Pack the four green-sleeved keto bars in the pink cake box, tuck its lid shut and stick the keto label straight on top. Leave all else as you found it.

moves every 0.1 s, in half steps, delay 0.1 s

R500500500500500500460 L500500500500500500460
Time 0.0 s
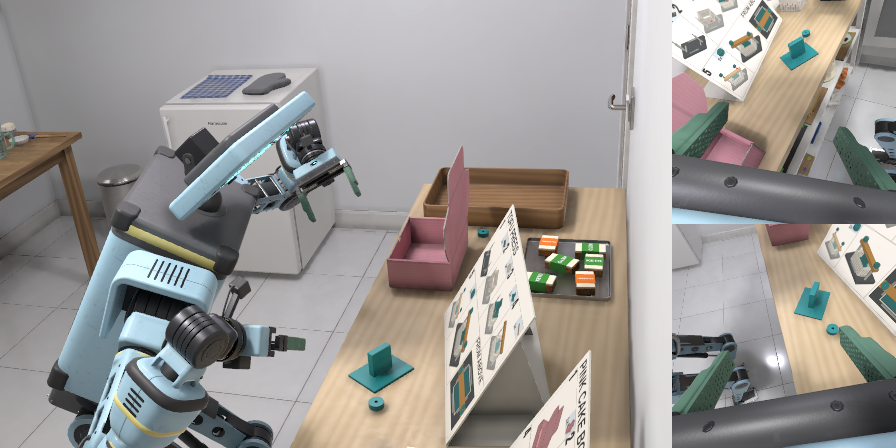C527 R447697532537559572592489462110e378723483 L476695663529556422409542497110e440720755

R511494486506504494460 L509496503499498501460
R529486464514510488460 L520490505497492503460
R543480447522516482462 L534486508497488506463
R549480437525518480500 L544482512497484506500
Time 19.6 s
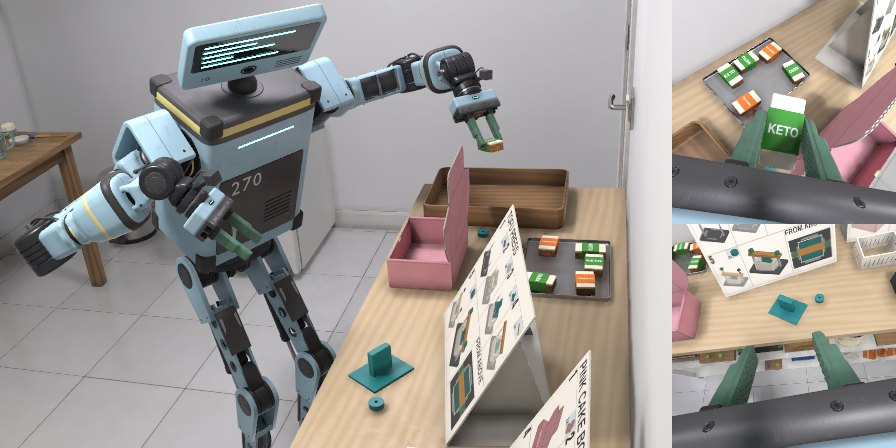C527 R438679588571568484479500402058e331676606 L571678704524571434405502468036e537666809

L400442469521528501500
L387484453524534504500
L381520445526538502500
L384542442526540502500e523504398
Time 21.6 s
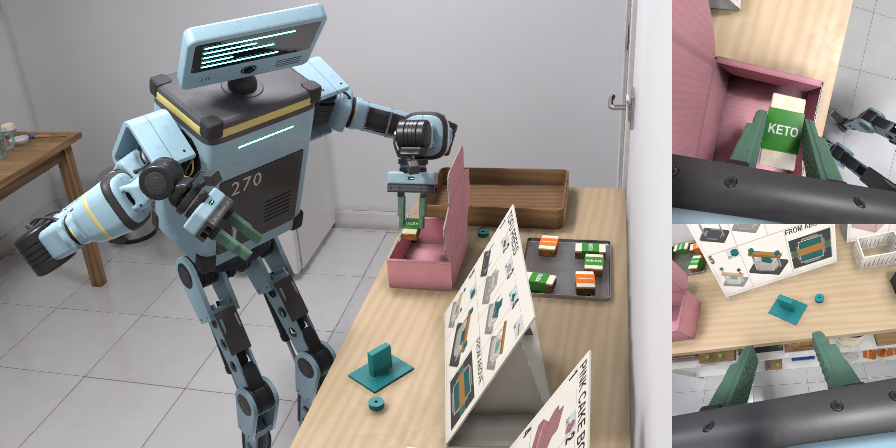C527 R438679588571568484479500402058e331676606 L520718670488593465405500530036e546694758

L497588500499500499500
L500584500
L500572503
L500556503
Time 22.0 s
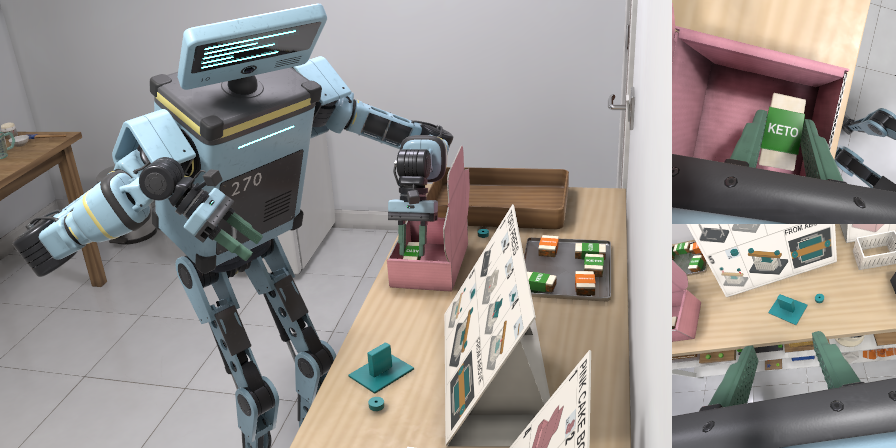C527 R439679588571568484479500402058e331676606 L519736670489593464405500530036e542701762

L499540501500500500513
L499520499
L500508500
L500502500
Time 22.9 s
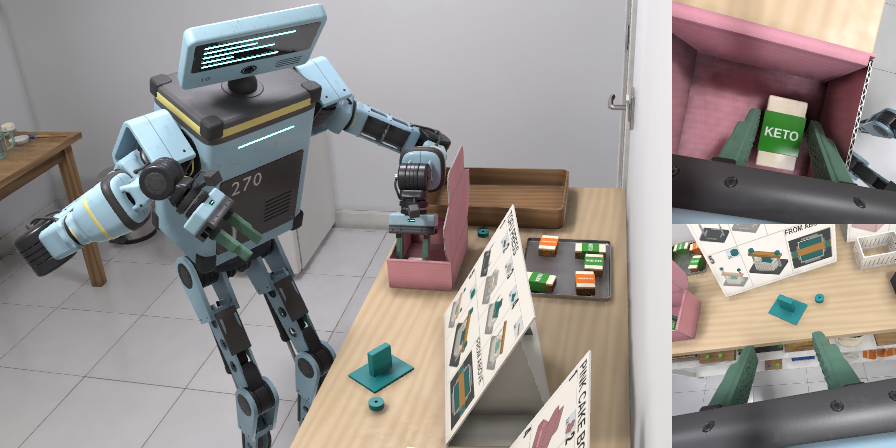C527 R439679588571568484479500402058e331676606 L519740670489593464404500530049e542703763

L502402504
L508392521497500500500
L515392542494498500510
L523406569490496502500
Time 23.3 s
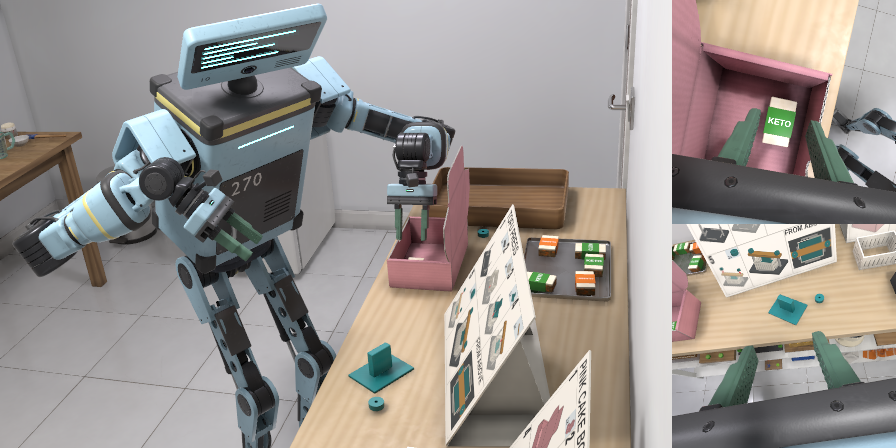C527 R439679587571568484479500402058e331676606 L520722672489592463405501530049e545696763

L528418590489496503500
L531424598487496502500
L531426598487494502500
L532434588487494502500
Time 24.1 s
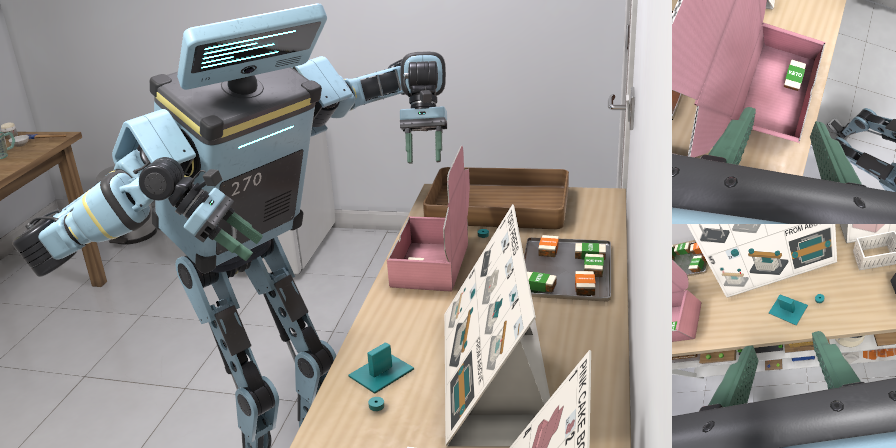C527 R438679588571568484479500402058e331676606 L537689708492583444402504519059e532658815

L632504509479480502500
L633508505479480502500
L632514501480480500500
L616532480483474500500
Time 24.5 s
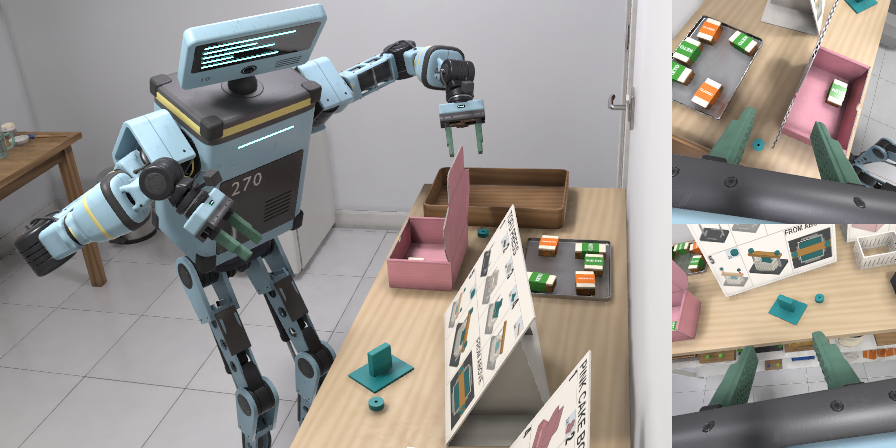C527 R438679588571568484479500402058e331676606 L566689710500572431400504504059e531657815

L593556448486468503500
L575570433489466503500
L558566433492468503500
L543552447493474502500
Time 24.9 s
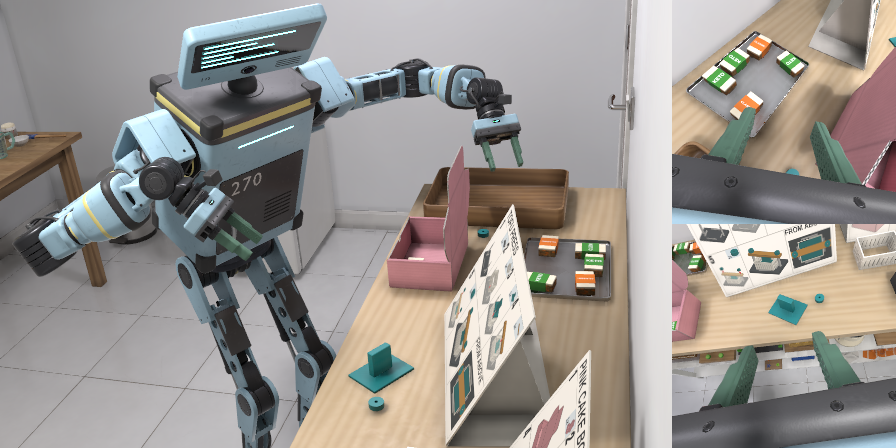C527 R439679588571568484479500402058e331676606 L585699701513566426401502484059e537670808

L529538461494482500500
L516522474497490500500
L505510489
hold
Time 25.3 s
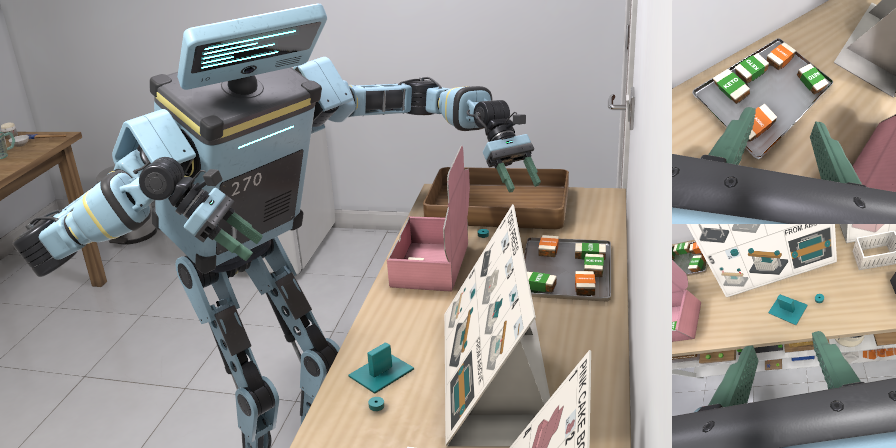C527 R439679588571568484479500402058e331676606 L592708693523563426404500470059e540680799

hold
hold
B502503495
B507509484
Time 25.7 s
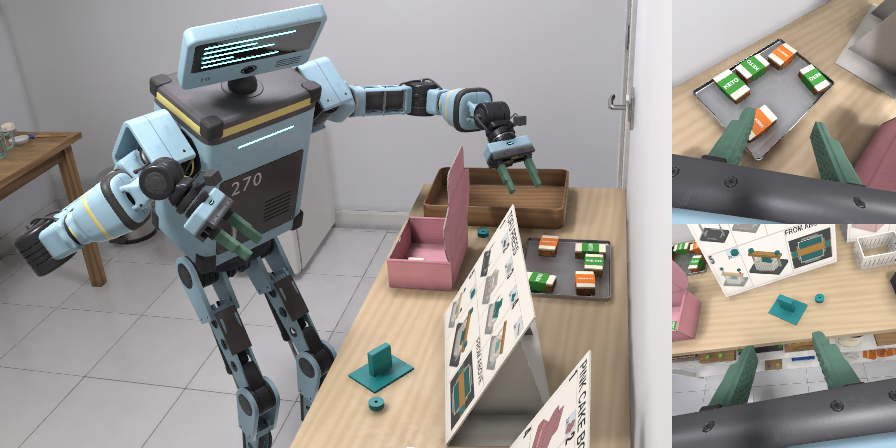C527 R438679588571568484479500402058e331676607 L592708692523563426404500470059e541680799

B513517469
B519523457
B523527449
B524529446
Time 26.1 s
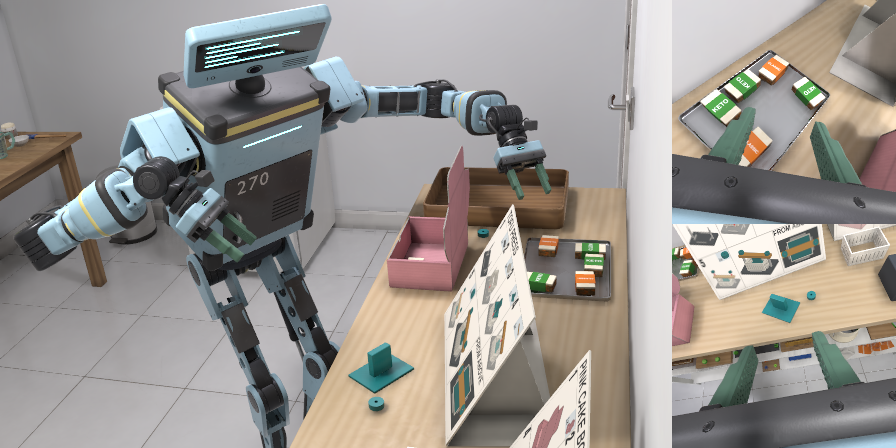C527 R434679587570568478471500404058e329676614 L596708678517563424402500478059e554680789

B522527449
B518522458
B513516470
B506508485
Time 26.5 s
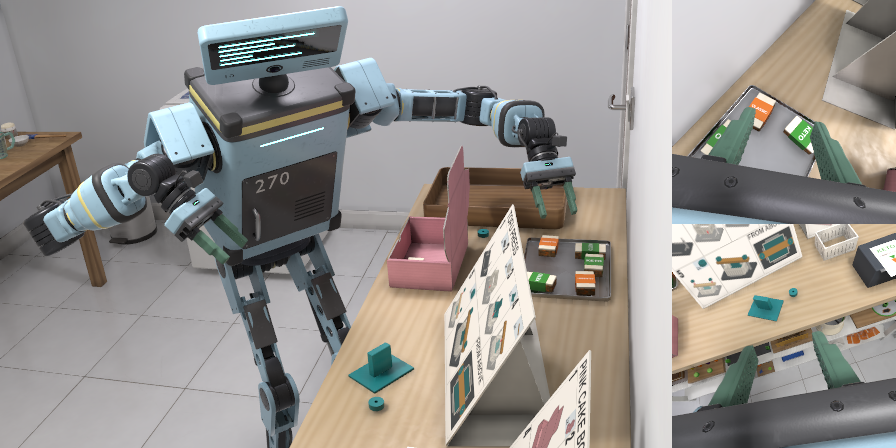C527 R428679585565568467455500410058e328676631 L603709649504563423400499495059e580680764

hold
hold
hold
hold
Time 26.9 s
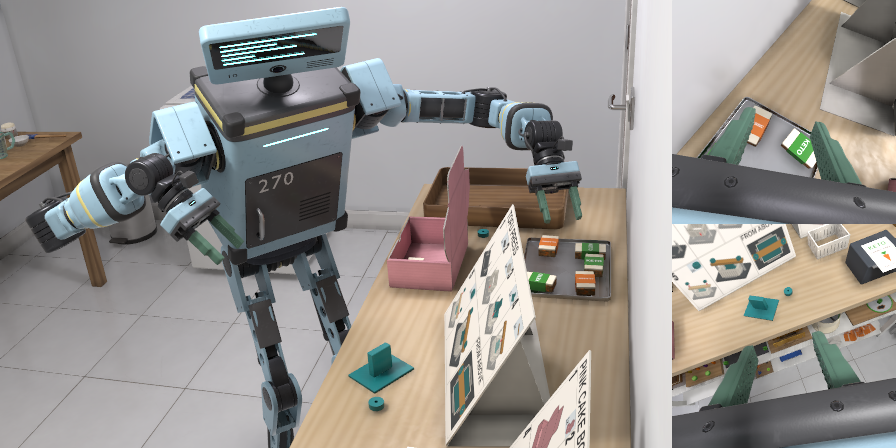C527 R427679585565568466454500411058e328676631 L602708647503563423400500496059e581680763

hold
hold
hold
hold
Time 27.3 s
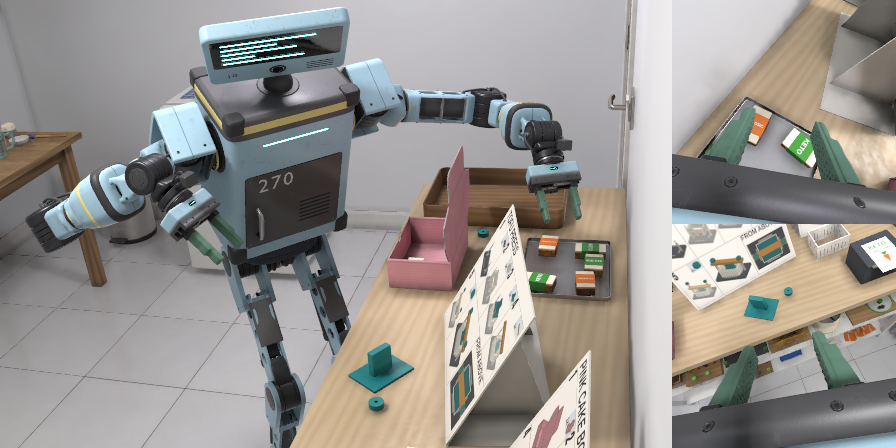C527 R427679585565568466454500411058e328676631 L603708647503563423400500496059e581680763

hold
L512512511500504500500
L526526525500508500500
L539538534500510500500
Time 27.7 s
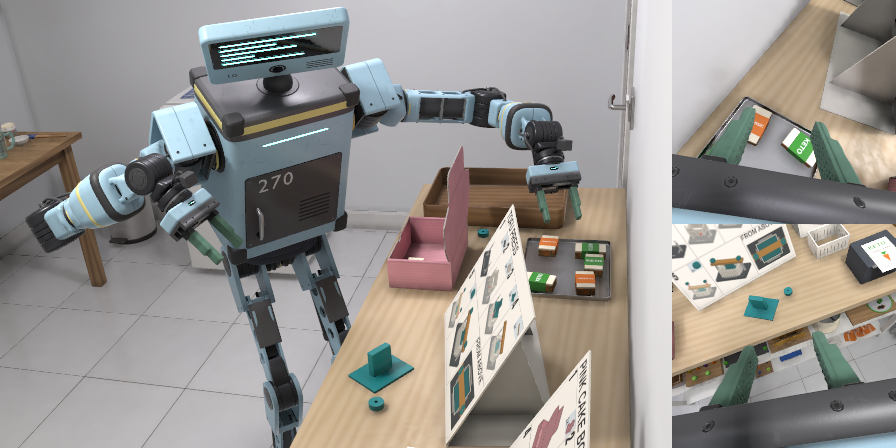C527 R427679585565568466454500411058e328676631 L604710648501563423400500498059e580679765

L546548544503512500500
L555556552503516500500
L558560555501516499500
L552556550501516499500
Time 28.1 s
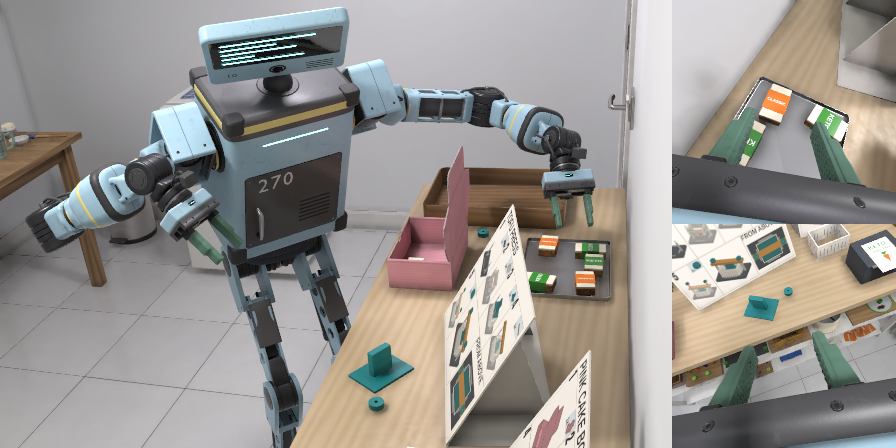C527 R427679585565568466454500411058e328676631 L613719657494564423400500507059e580680767

L545546543501514499500
L533536532503510500500
L523526522501506501500
L512512511500504500500
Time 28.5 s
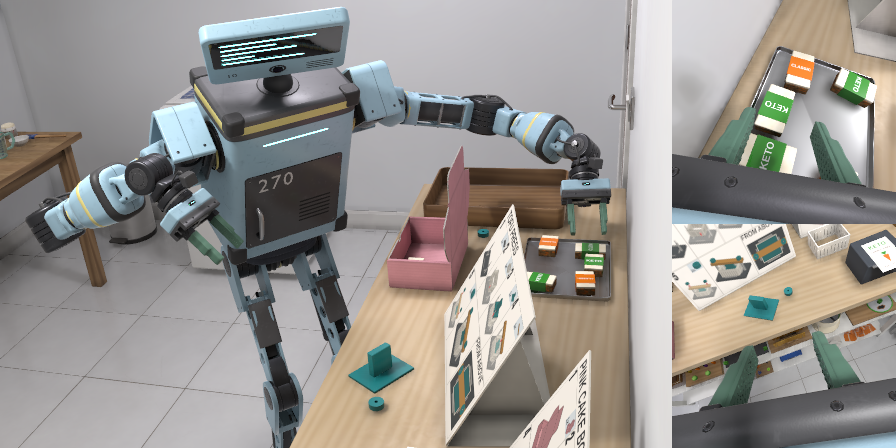C527 R427679585565568466454500411058e328676631 L624730667486564425402500518059e579686764

L503504503
hold
hold
L499514477
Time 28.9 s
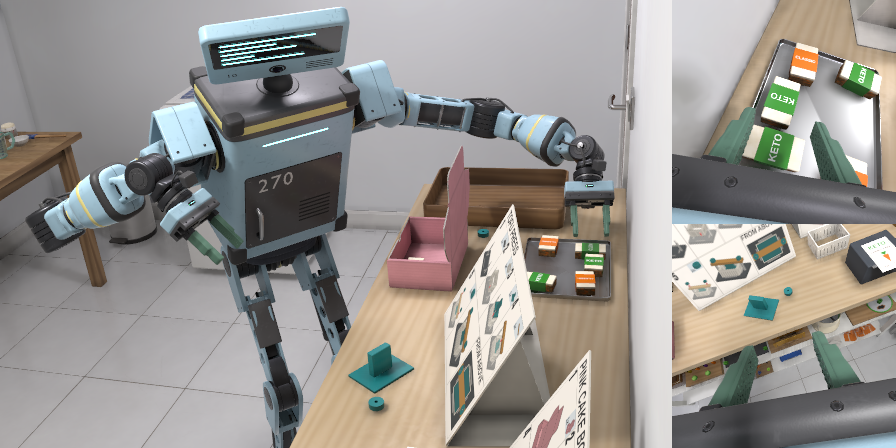C527 R427679585565568466454500411058e328676631 L625731667485564425402500519059e579687763

L499528455500504500500
L493538444
L492540445
L492536456501500499500
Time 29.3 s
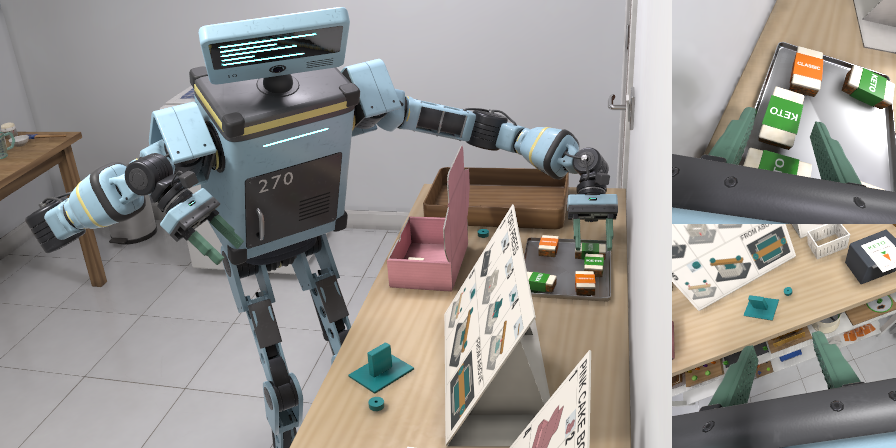C527 R427679585565568466454500411058e328676631 L624738657483564425402499521059e578694752

L495524470
L497512483
L498506496
hold
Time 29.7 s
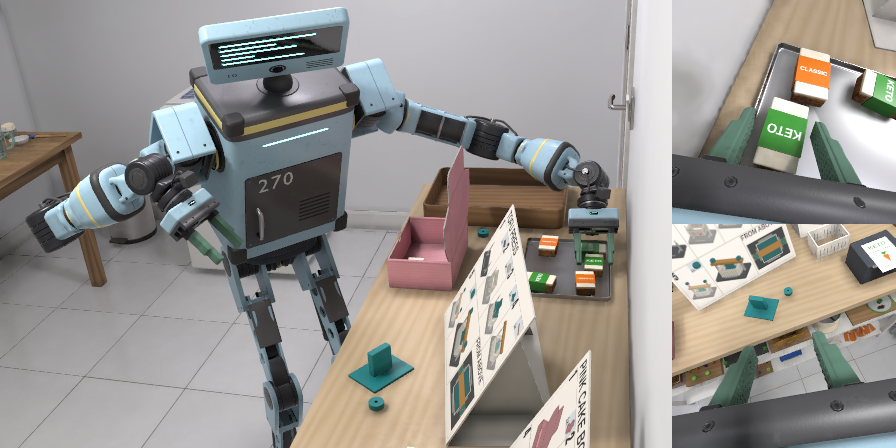C527 R427679585565568466454500411058e328676631 L623742652484564425402500521059e578696748

L500500500500500500476
hold
L500500500
hold
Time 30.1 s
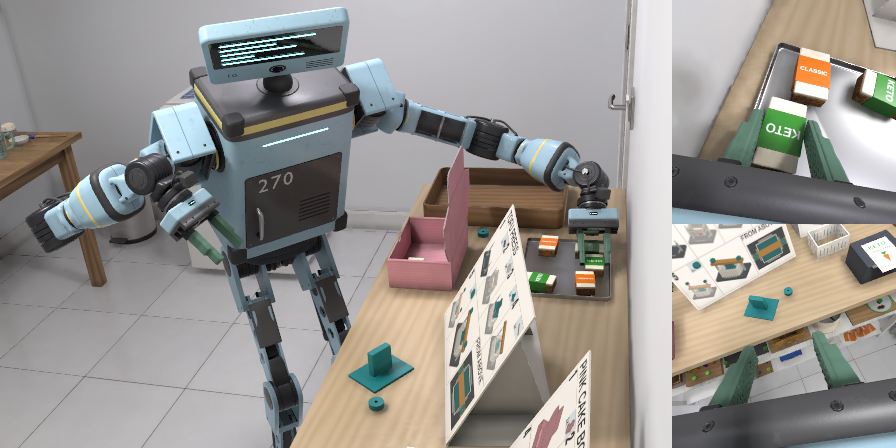C527 R427679585565568466454500411058e328676631 L623742652484564425402500521041e578696748

hold
hold
hold
L500474500
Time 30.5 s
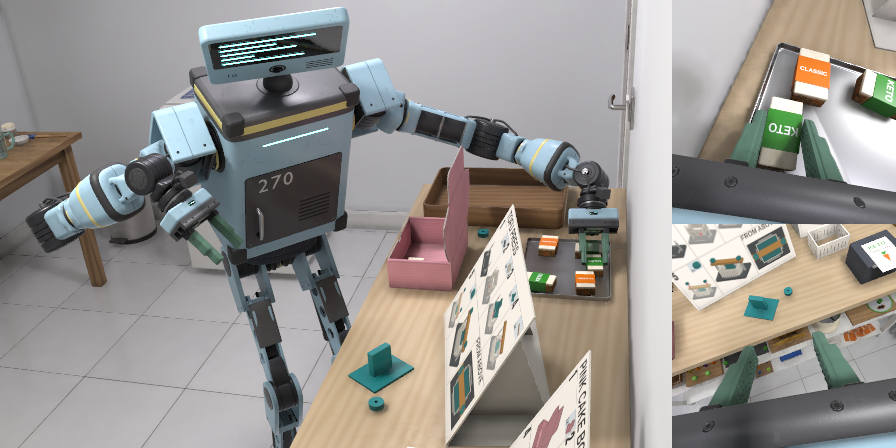C527 R427679585565568466454500411058e328676631 L623742652484564425402500521036e578696748

L496446499500498500500
L477428492499490499500
L452426484497482500500
L430434478497476500500
